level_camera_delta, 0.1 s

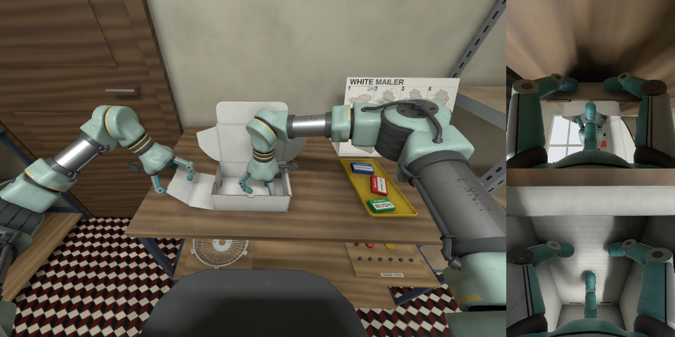R 28 466 407, 0 100 0, -52 0 -85, 55, tips 0 -35 136, 31 18 137, -31 18 137. L -218 425 410, 48 88 -1, -42 24 88, 40, tips 0 28 132, 24 -14 133, -24 -14 133. Base. Head 1 42. Camera 474, 0 66 75, 100 0 0

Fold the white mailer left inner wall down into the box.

R499517500500499500510t500496502i499501504m491507504 L536466500500500500499t500499500i500499500m499501500 B500500500
